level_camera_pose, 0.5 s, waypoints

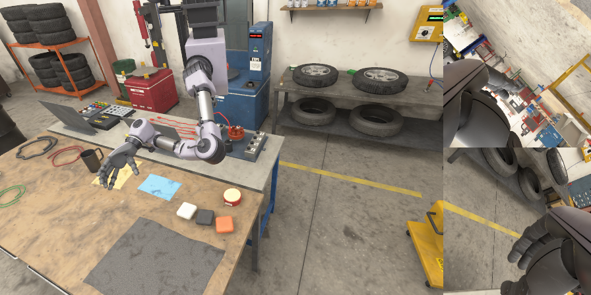R -145 882 1672, 21 92 -33, 84 0 54, 23, tips 15 28 124, 22 66 126, 5 66 125, -11 40 66, -27 38 59. L -404 574 588, 26 18 -95, 93 -30 20, 96, tips 15 12 123, 26 -105 124, 5 -106 125, -16 -106 122, -40 -102 103. Base. Camera 1019, -5 61 79, 100 8 0
R464721668521592467584500554023t500500500i500500500m500500500r500500500l500500500 L399643397526518405593470520096t500500500i500500500m500500500r500500500l500500500 B500500500

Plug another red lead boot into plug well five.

Rr500501500 B492569622
